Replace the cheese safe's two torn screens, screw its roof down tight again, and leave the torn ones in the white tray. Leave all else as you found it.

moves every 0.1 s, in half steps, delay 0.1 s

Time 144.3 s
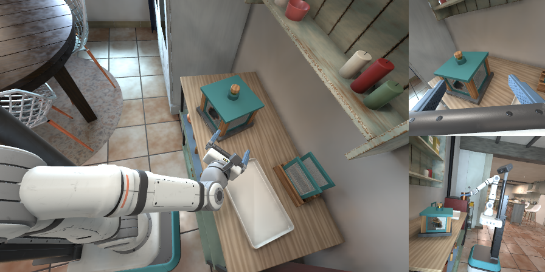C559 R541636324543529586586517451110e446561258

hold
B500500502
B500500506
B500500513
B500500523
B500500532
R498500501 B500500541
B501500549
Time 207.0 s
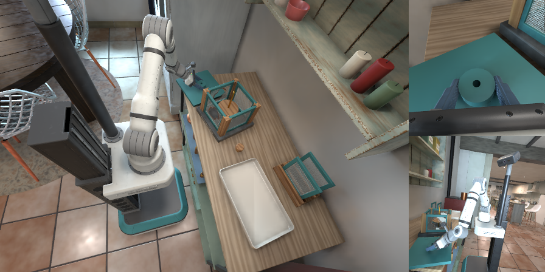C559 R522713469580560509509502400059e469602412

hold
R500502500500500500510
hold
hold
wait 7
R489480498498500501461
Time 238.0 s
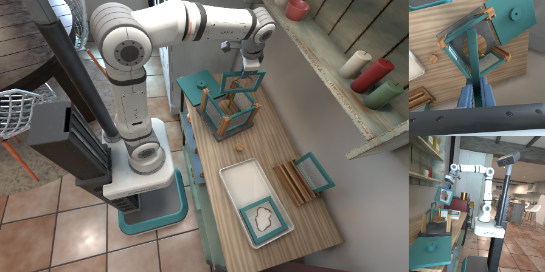C559 R555624392516595526493475596011e464560334

R529526402517532493500
R529530402517532493500
R530534404517532493500
R529538405517534493500
R526542409517534493500
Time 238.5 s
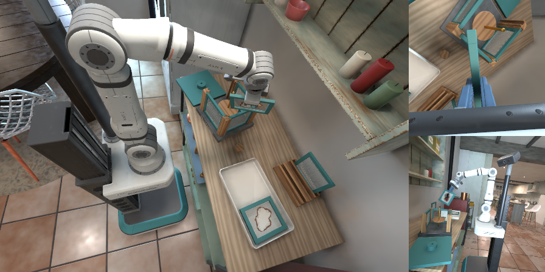C559 R563631366530588535519458589011e456560331

R524546413517532493500
R523554415517532493500
R524560420518534495500
R522568424518534495500
R520576425517532496500
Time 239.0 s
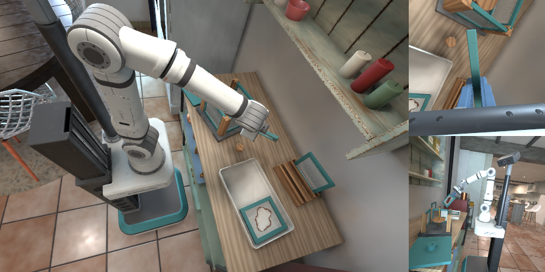C559 R569645343546580538541442571011e459560332

R518580426517532496500
R519582427517532496500
R519582430516532495500
R519582435516532495500
R515580442517532496500
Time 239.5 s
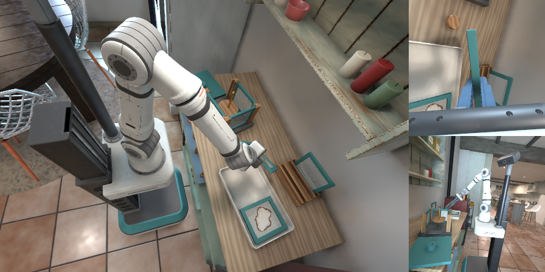C559 R575666323560572535556431546011e476562326

R511574452514528496500
R508560468508520497500
R505546482503512498500
R502524492
hold
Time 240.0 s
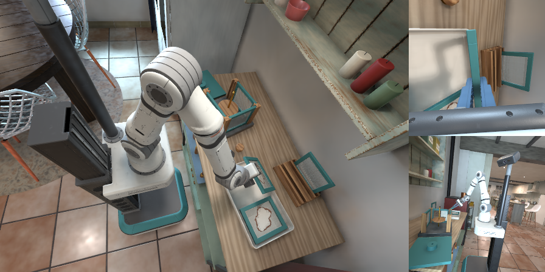C559 R578684312569567528561426526011e493567316

R500498500
hold
hold
hold
R498516501
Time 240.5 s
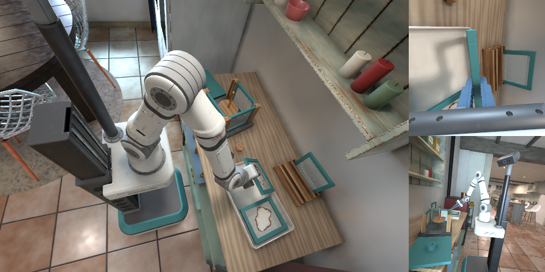C559 R578685312569567528561425526011e494568316

R498534504
R499538503
R500532500
R497526499
R499522498
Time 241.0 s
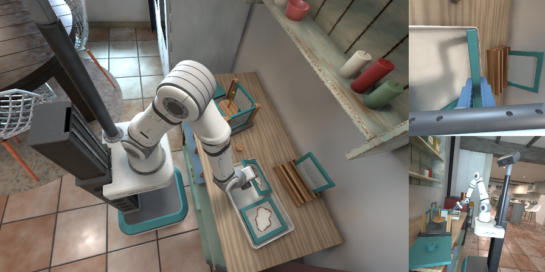C559 R578693313569566528561425526011e500571313

R500512500
hold
hold
hold
R500500500
R500500500501500502540
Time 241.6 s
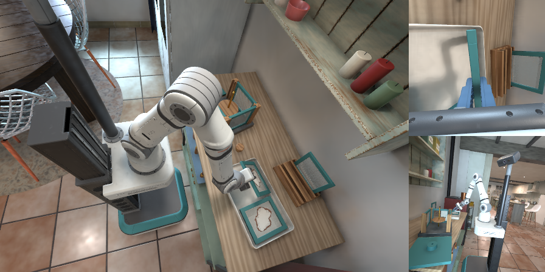C559 R578696312569567528561425526011e503573311

R497500499501500502540
R496498498500498500540
R496500498500500500540
R500504500500500500540
R501508502500500500540
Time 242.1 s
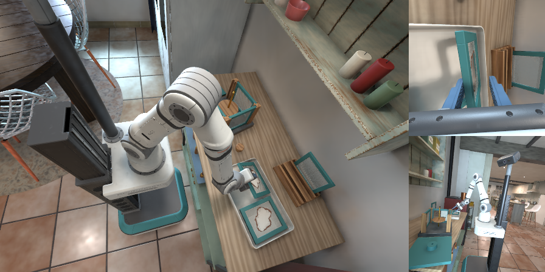C559 R577696312569567528562426526047e503572311

R500512500500500500540
R500518500500500500540
R500520500500500500539
R500520500
R497520499
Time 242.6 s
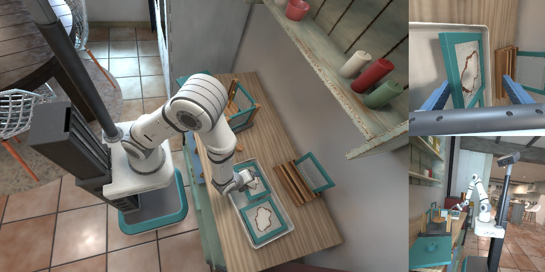C559 R578700312568567529562426526095e506575310

R497522499
R500520500
R500516500
R500512500
R488508496
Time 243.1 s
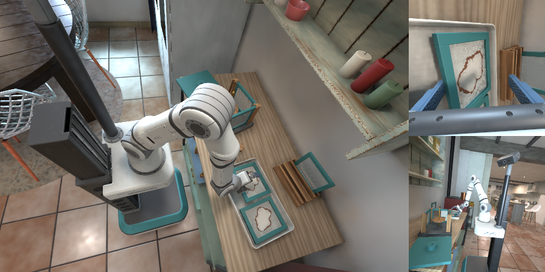C559 R577705312568567529562426526110e511578307

R477502491
R471494488
R471488488
R473480489
R477472491
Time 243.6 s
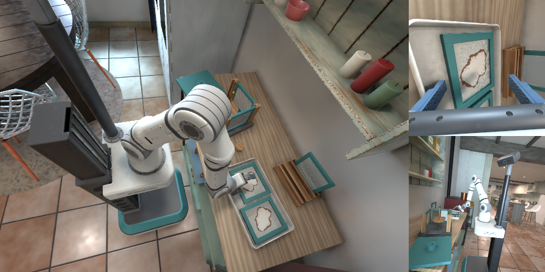C559 R571704310569567529562426526110e508577305

R481466493
R487466494
R493478497
R497492499
hold
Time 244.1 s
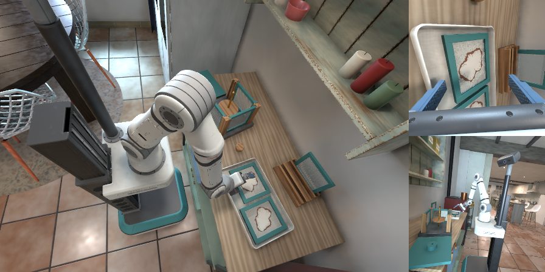C559 R567697308568567529562426526110e499572308

hold
R522486512496488493460
R544474526492474488460
R552474543487458487460
R548478552483446485460
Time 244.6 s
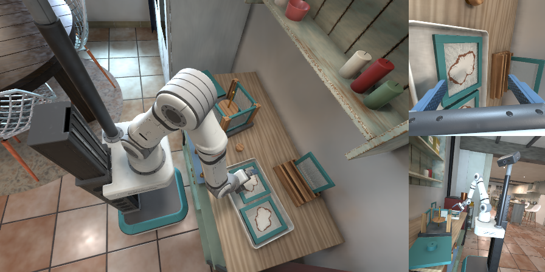C559 R573694312568565535554424537103e500572309

R542480554483440485460
R535484554482438488460
R527488552481438489460
R522492548481440489460
R519496543479440490500
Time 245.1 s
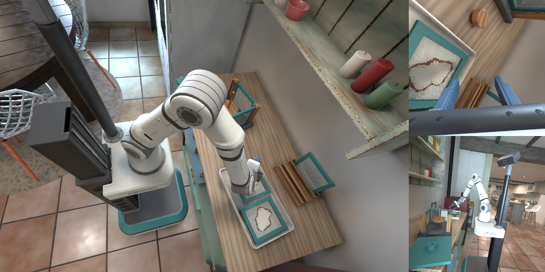C559 R583690326550566557514430570057e506574312

R514498539477440491500
R511502531476440492500
R508504523476440492500
R508506516474442493500
R509508511472442494500
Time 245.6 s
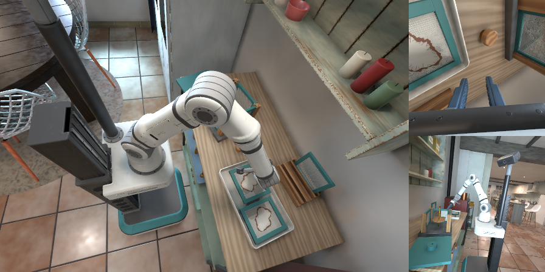C559 R586690335522577561467447578031e513577316

R514508503471442495500
R517508496469444496500
R522506490466446496500
R525506486466446496500
R532502479463446495500
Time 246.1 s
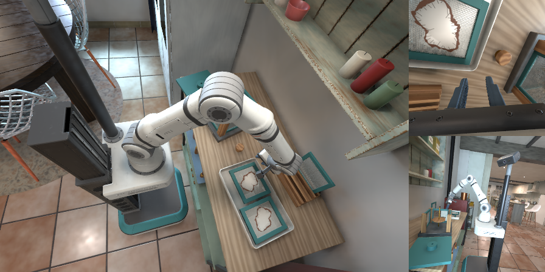C559 R591692334498591540427471562031e520581321

R540500474462448496500
R549494473459450496500
R556490473458450494500
R565482472455452494500
R572474472454454492500
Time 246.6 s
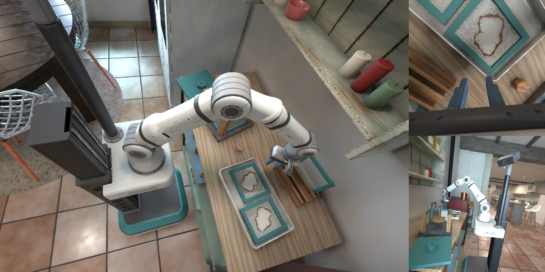C559 R604690327491600501404491528031e527587328

R582466475452456493500
R587458479451458491500
R592450487449462488500
R597442494448464486500
R598438503448466486500
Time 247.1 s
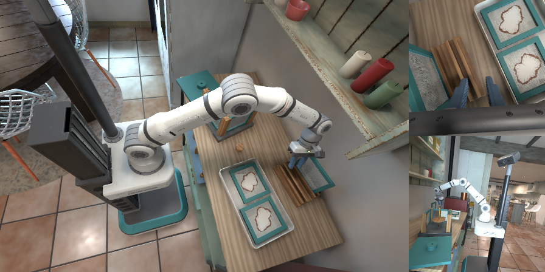C559 R627679323508590457401504491031e535595338

R596438511448468486500
R585444521450472485500
R574456526454476487500
R550482522467482493500
R528508513480488499500
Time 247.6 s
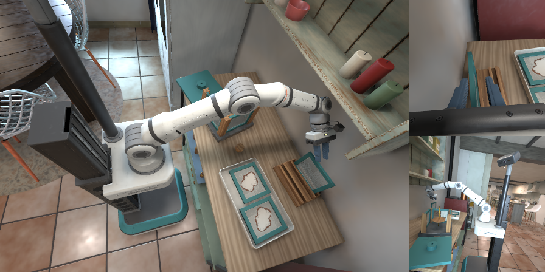C559 R649665327531561427407504464031e542607349

R510512505490494499500
R503506501
hold
hold
hold
hold
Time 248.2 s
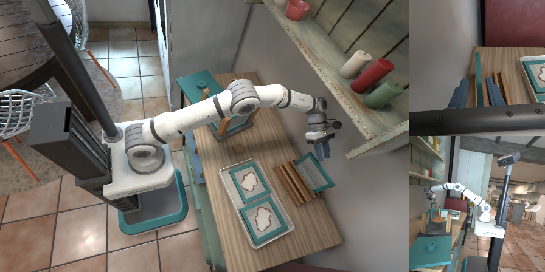C559 R652666329534556425408502460031e544611352

R497516492501502502500
R498532487
R502542482
R505540482
R505536485
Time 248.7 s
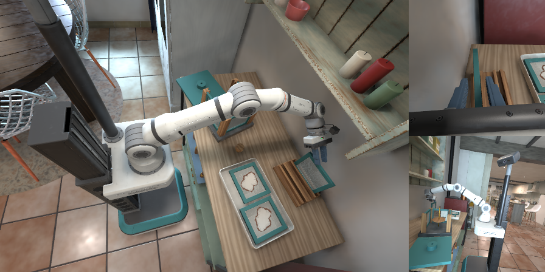C559 R652673326533557425408502461031e546613351

R505526490
R501512494
R499504498
hold
hold
R500500500500500500469
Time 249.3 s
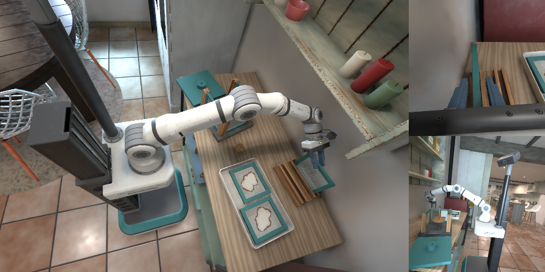C559 R653678324533557425408502461031e547616350

hold
hold
hold
hold
hold
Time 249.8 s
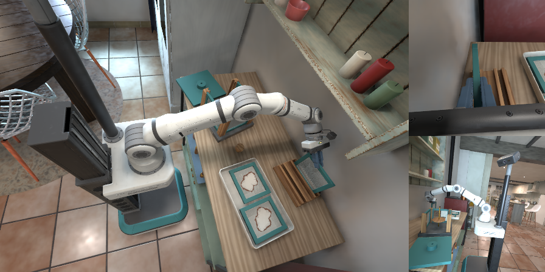C559 R653678324533557425408502461012e547616350

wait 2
R500476500
R497454502
R478444507500498500500
R459450517499494503500
R444450534499486503500
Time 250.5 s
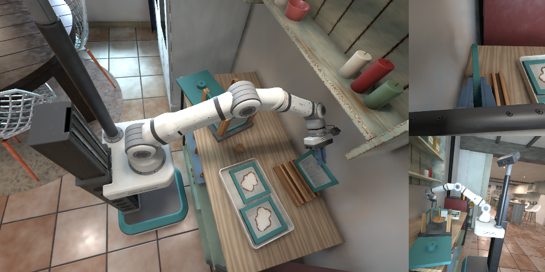C559 R650670325534557425408501460012e545611350

R432448549499478503500
R427446557499472503500
R427446560501468502500
R430448560501468502500
R431448562501468502500
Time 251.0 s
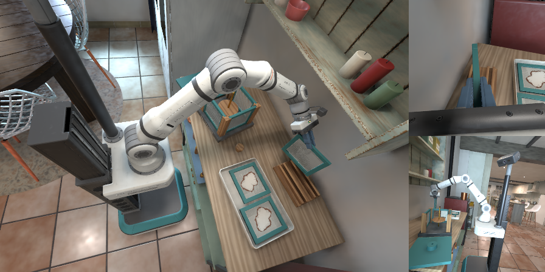C559 R632656339550558435421499439012e525587351

R429450563499468503500
R429450563499468503500
R427452564500468500500
R427456567502468499500
R426458570502466499500
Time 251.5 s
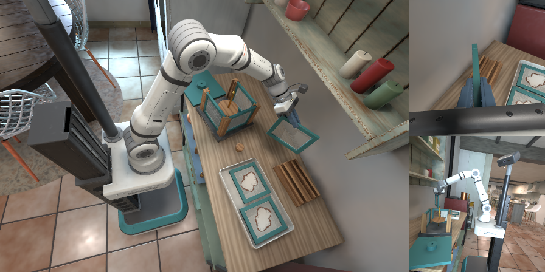C559 R612644356566558453443499418012e500571350

R429460570502466499500
R430458572500466500500
R430456572500466500500
R430454572500466500500
R428454573500466500500
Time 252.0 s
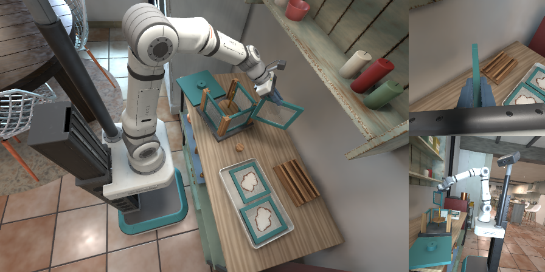C559 R592633375578558476471499404012e478563344

R428456573499466498500
R428458576499466498500
R428464576499466498500
R427470579502466499500
R425478583502466499500
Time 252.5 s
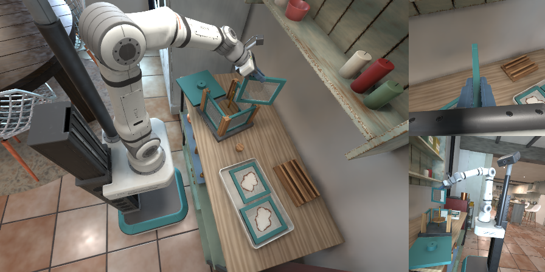C559 R572622395583556501502498400012e462560334

R424486585502466499500
R427494589502464499500
R429498589503464501500
R429506589503464501500
R432514585501464502500
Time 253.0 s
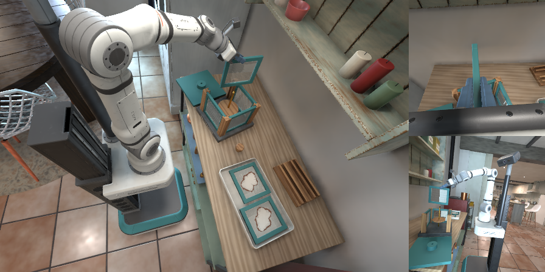C559 R552620417579555528534499406012e457560328

R446532571502470503500
R462548551501480504500
R481552529499490503500
R493542512
R500524500
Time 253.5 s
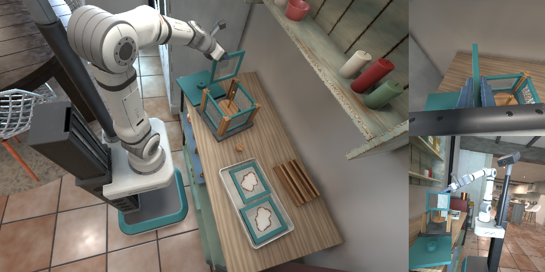C559 R541630431570557542551500414012e459560331

hold
R500500500
hold
R501502502
R502510499502498499500
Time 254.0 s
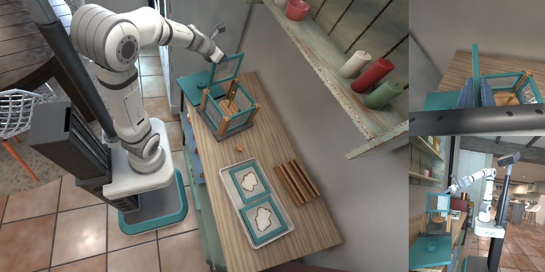C559 R541632431570557542551501414012e460560333

R502520499
R500524500
R501522502
R500518500499500498500
R499514498
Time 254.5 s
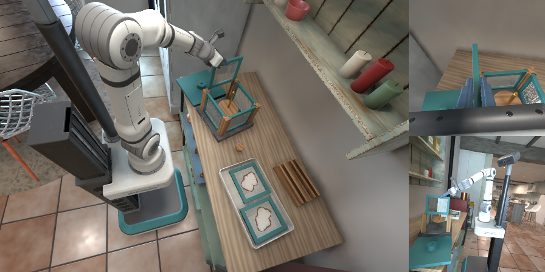C559 R542638431570556543552501415012e461560335

R499508498
R500502500
hold
hold
R500520500
R500542500
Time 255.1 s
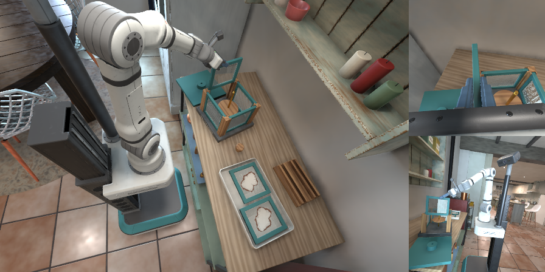C559 R541639431571556543552500415012e461560336

R500554500
R500556500
R500558500
R500560500
R500558500
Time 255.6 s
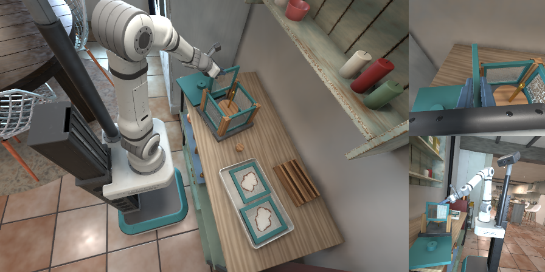C559 R542653431571556543552500415012e466561344

R500558500
R499558498
R499558498
R500550500
R500540500
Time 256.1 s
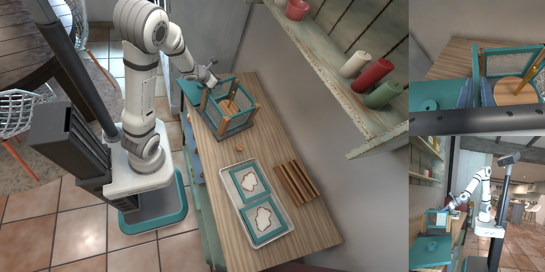C559 R542669431571556543552500415012e472564355

R499530498
R499520498
R500510500
R500502500
hold
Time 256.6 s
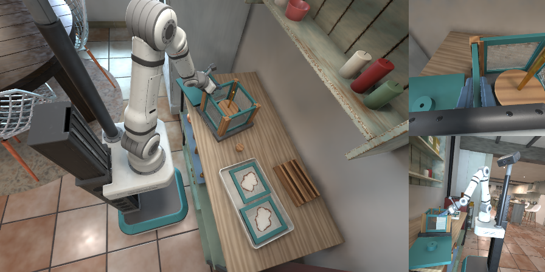C559 R542676431570557543552500415012e476566361

hold
R500500500500500500510
R500500500500500500509
hold
hold
hold
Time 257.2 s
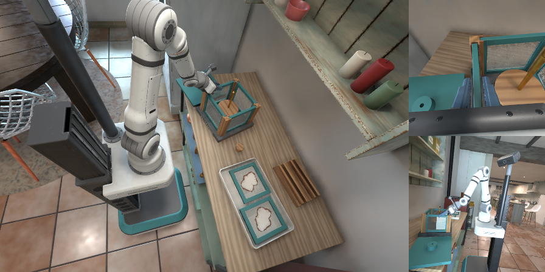C559 R542677431570557543552500415021e476566362

hold
hold
R500500500
hold
hold
hold
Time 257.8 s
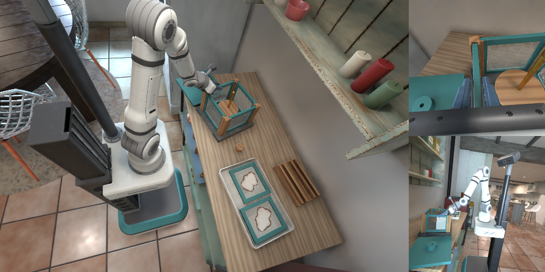C559 R542677431570557543552500415021e476566362

hold
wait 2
R500476500500500500540
R498452501500500500540
R489438509500502500540
R478442521500502500540
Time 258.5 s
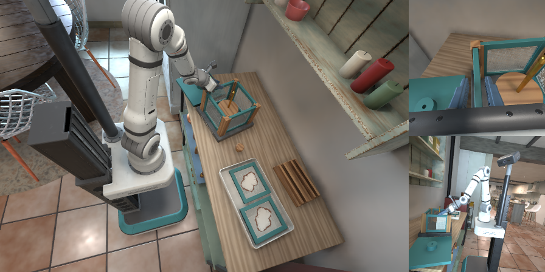C559 R542672431570557543552500415033e473565358

R459464546500504500540
R440488566500506500533
R432516575500506500500
R434536574500506500500
R439552571501508502500
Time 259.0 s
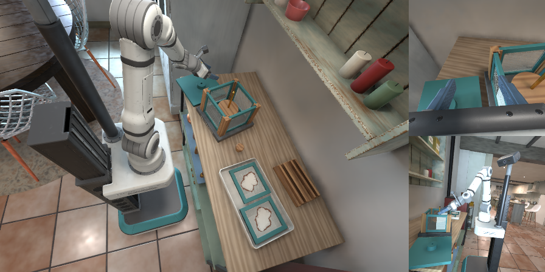C559 R529665444572557540548500412079e468565360

R444564568501508502500
R451576561500506500500
R460582552500506500500
R472588542500506500500
R485586531500506500500
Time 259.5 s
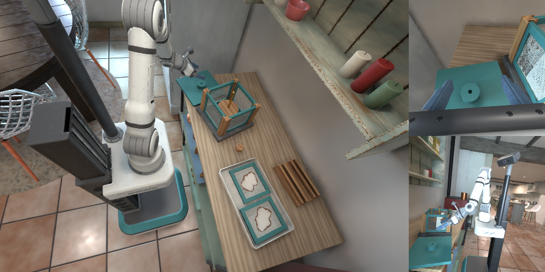C559 R515683461574557535542501409084e465576385

R493572519
R500550507
R501524502
hold
R500500500
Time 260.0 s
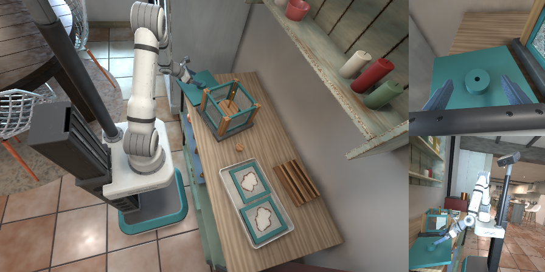C559 R513699466575557533539501408084e465587399

hold
R503502501
R512518504503500501500
R524538508
R532548512
R530548514
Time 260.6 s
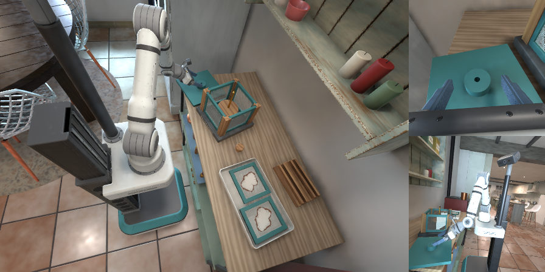C559 R516703467575557534540502408084e467590402

R525540510
R519532507
R509516503
hold
hold
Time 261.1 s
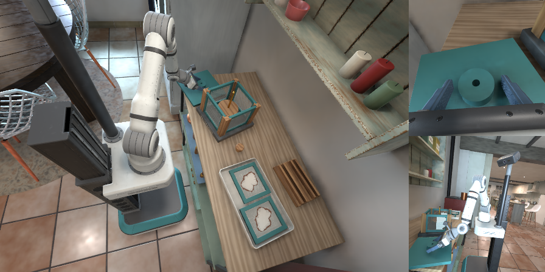C559 R522713470575557534540502408084e471597409

hold
hold
R500500500500500500460
R500500500500500500460
R500500500500500500460
R500500500500500500460
